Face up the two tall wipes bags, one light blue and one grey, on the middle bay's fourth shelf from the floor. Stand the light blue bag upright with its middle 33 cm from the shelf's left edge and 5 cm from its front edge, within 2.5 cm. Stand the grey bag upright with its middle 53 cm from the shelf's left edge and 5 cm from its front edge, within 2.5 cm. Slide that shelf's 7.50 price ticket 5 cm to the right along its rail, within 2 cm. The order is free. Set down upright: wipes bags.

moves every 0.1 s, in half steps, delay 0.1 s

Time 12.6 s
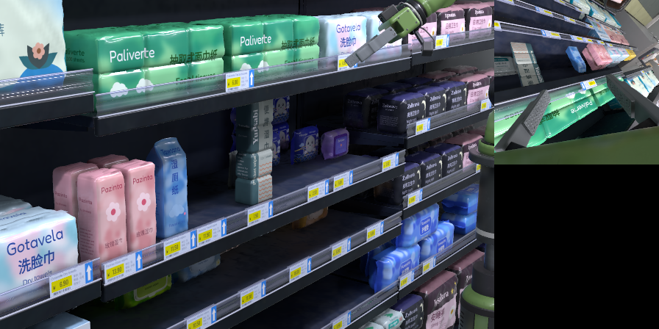C514 R557552691421559480508477403104

hold
R492508498492504498500
R478520494482512496500
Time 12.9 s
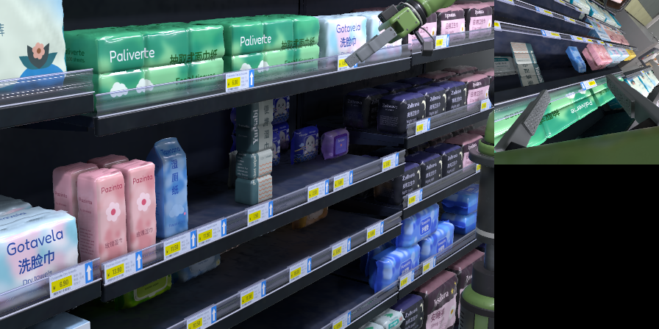C514 R557552691421559480507477403104

R464532491472522493500
R455540487462528491500
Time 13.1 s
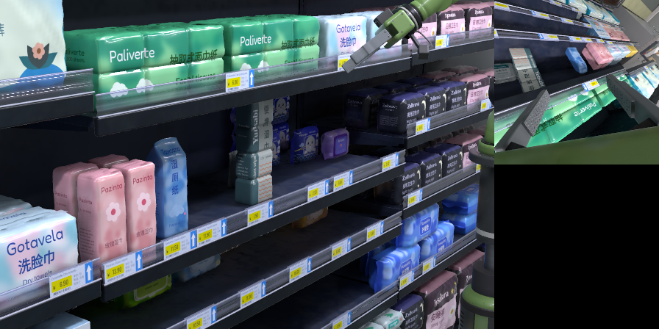C514 R554555691422559480501468405104

R451544483458532491500
R451546483458534491500
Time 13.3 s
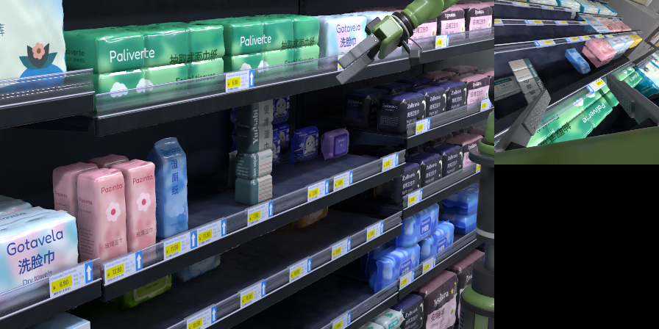C514 R550558689422559480492458409104

R450548484460534491500
R450548484460536491500
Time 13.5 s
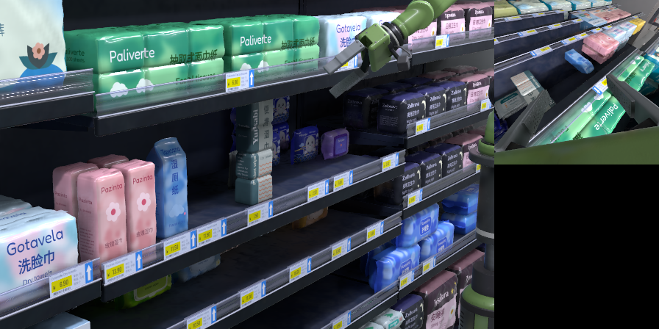C514 R543565687421558481476442422104

R448548484460536491500
R448548484460538491500
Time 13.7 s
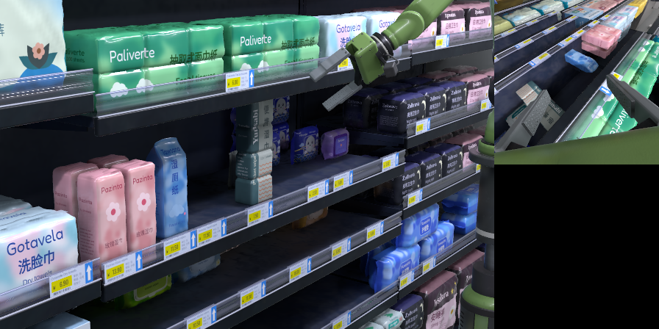C514 R537570685421558483464432436104

R449550482460538491500
R449550482460538491500
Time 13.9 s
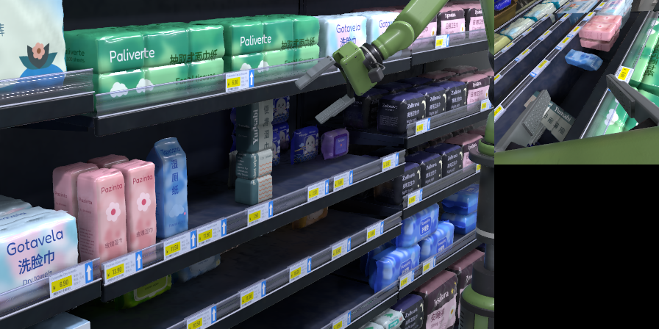C514 R533574684420558485456426448104

R449548482461538492500
R450550480461540492500
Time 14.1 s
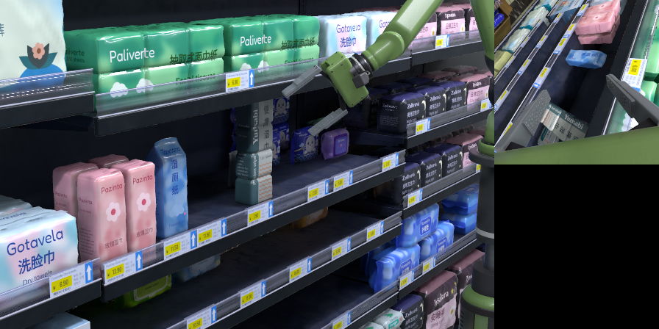C514 R526581681420559488446421472104

R451550481461540492500
R451550481461540492500
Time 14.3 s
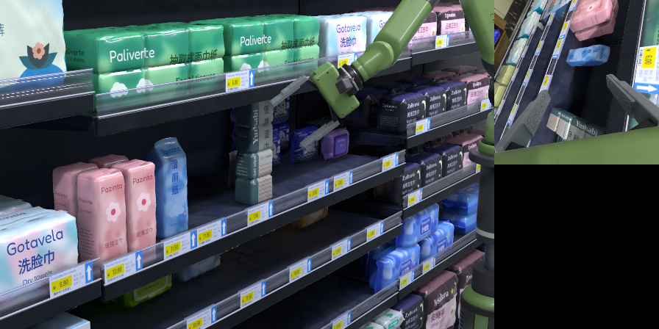C514 R520586679421560492440420493104

R451550483461540492500
R451550481461538494500
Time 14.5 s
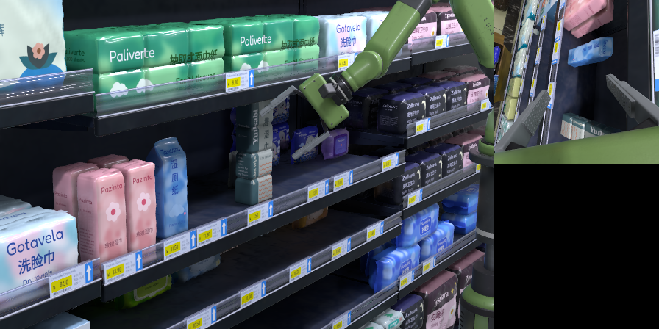C514 R516590678421561494439421508104

R451550481461538494500
R453548482459538493500
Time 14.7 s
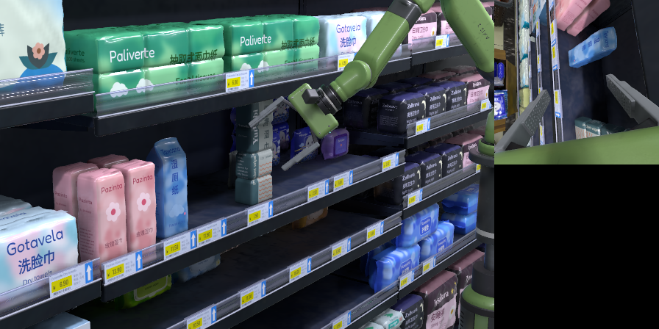C514 R510597675422563497440427534104

R452544484459538493500
R450542484461538494500
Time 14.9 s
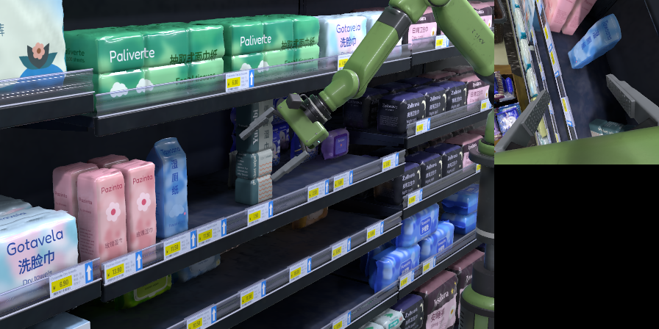C514 R504603673424565498445436553104

R449540486461536494500
R448536488458536495500
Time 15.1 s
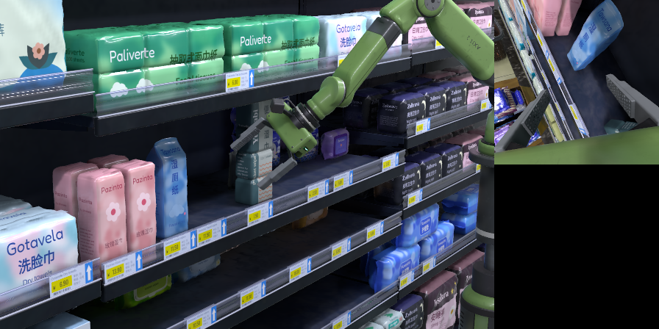C514 R499607672425566500452446570104

R444532491457536497500
R444524491456534499500
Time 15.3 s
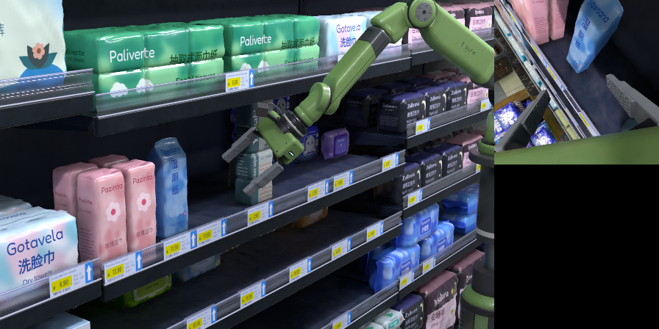C514 R493611671426568499462460584104

R442516496456534499500
R442508501458532500500
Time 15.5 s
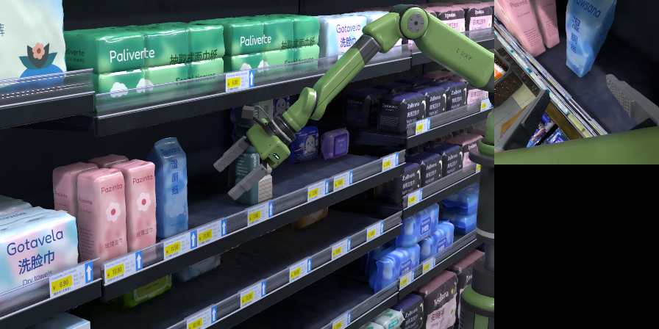C514 R487614670427568498474475593104

R450502502464526500500
R463496502475518501500
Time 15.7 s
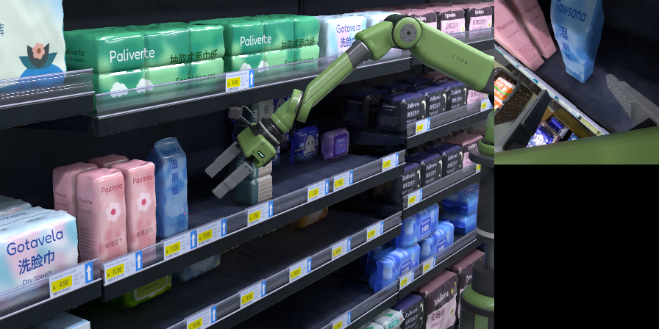C514 R482615670427568496483486598104

R477496502484510501500
R488498501
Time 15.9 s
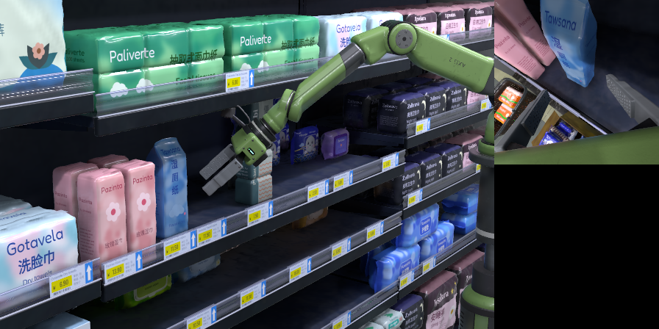C514 R478615670426567495490496599104

R496500500497502501500
hold
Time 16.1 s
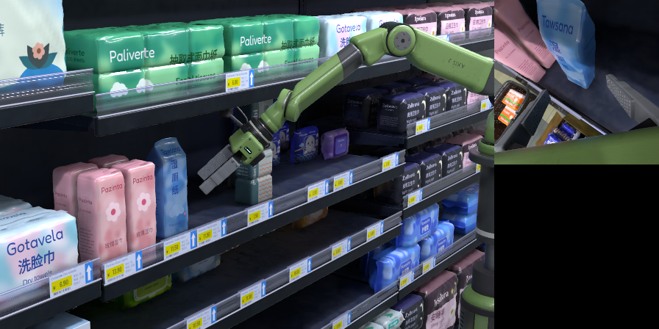C514 R477614670426567494492500600104

hold
hold
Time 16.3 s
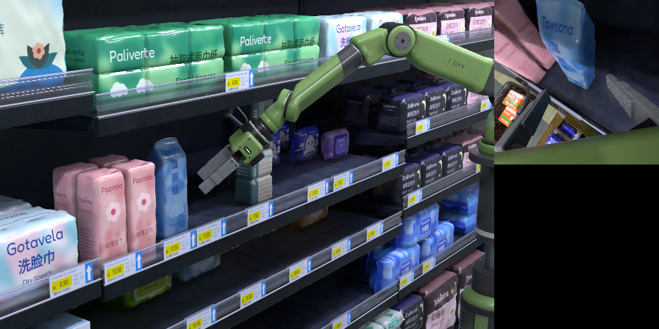C514 R476614670426567494492500600104

R475498501500502509500
R448498501500504518500
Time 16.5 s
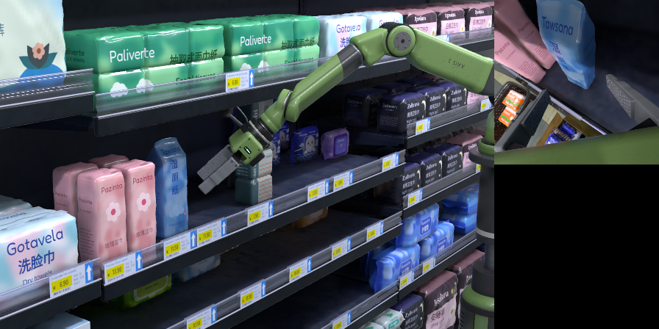C514 R476614670425566494492500600104

R427498504500504527500
R416496504499504533500
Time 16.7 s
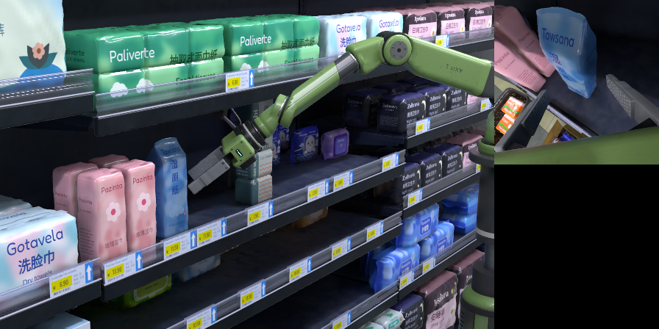C514 R469614670420560496494499600104

R423496503497504534500
R442496501497502530500
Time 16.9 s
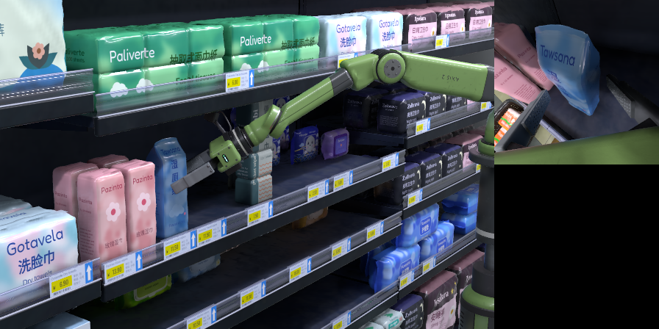C514 R460614671413550497496499600104

R458496500499502524500
R473496500500502518460
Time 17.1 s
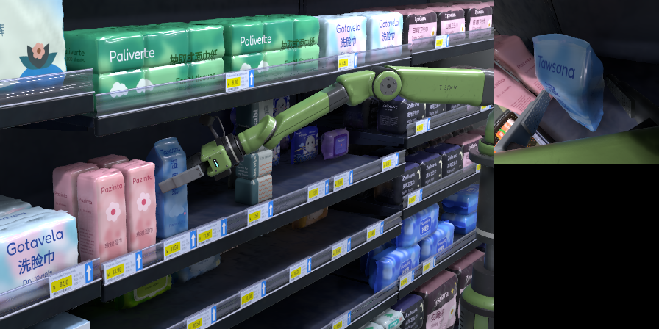C514 R455614671409541497496500600104

R485496499499500511460
R493498501499500506460
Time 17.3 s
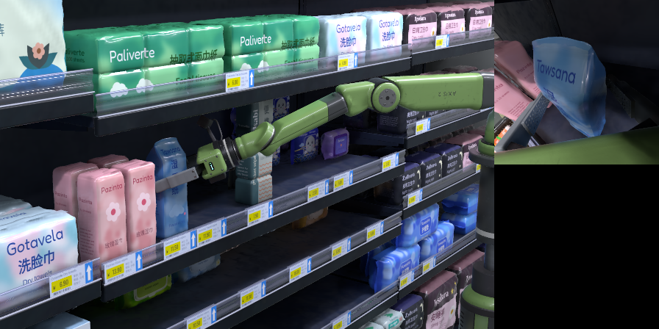C514 R453613671407536497497500600104

R497498501499500502460
R498500499500500500460
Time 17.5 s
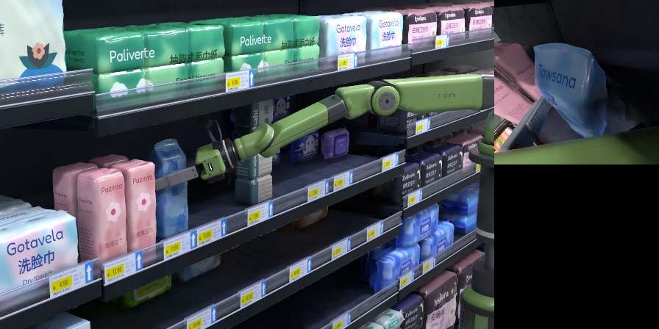C514 R452613671406534497497500600084

R500500500500500500490
R500500500500500500490
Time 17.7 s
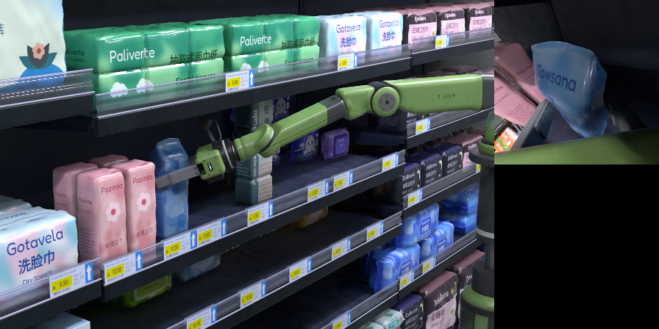C514 R452613671406534497497500600065

R500498500500500500490
R500500500500500500490
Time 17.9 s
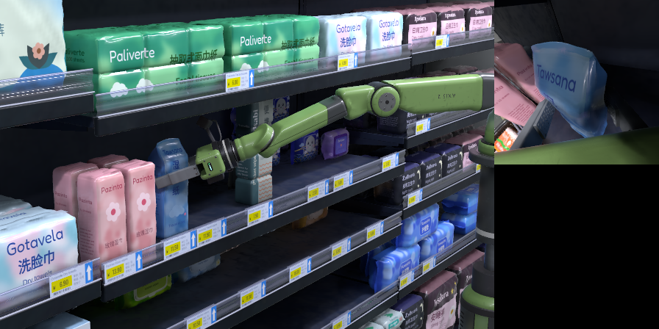C514 R452613671406534497497500600070

R500500500500500500490
R500500500500500500490
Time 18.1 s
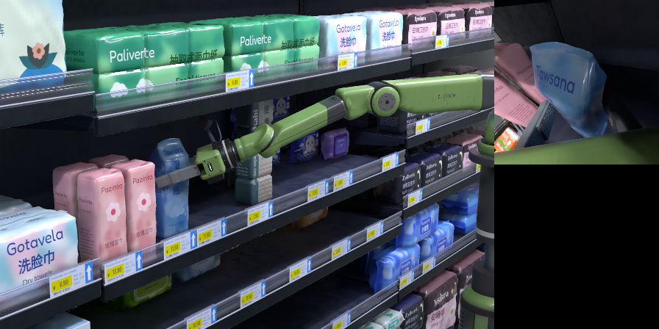C514 R452613671406534497497500600062

R500500500500500500490
R500498500500500500490
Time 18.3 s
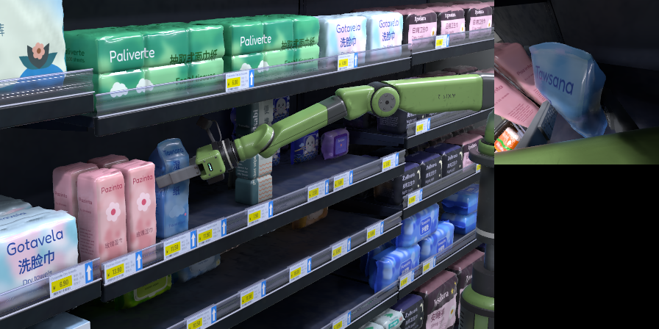C514 R452613671406534497497500600059

R500498500500500500490
R500498500500500500490
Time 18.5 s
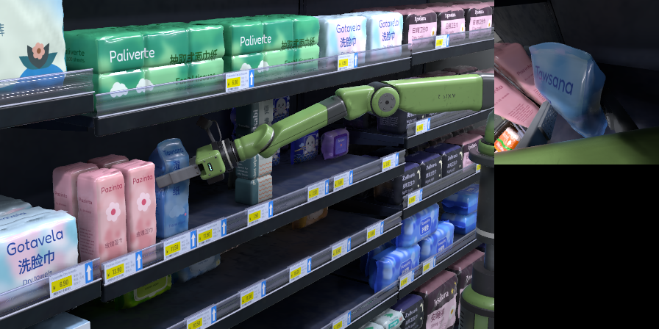C514 R452613671406534497497500600056

R500500500502500501490
hold
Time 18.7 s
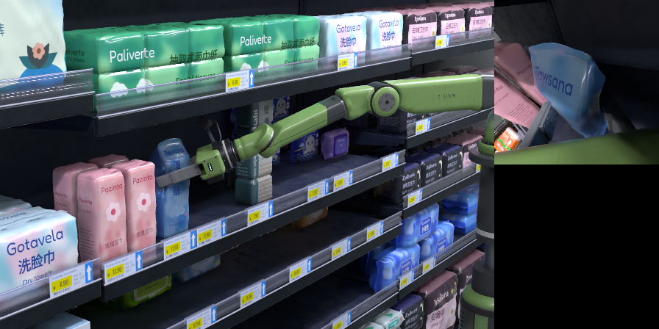C514 R452613671406534497497500600055

R500498500500500500500
hold
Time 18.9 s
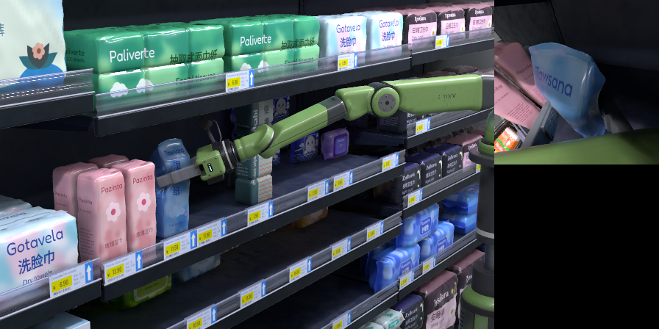C514 R452613671406534497497500600052

hold
R504492500500500500491
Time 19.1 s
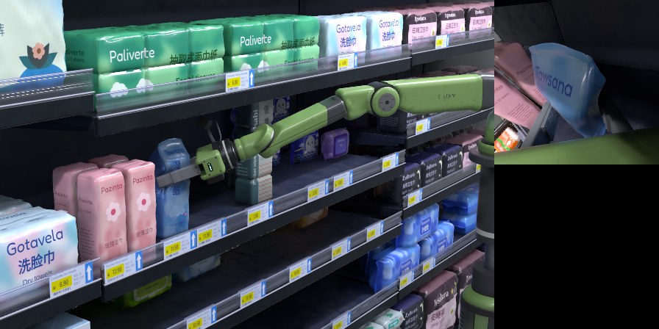C514 R452613671406534497497500600052

R513486500
R525486499500498500500
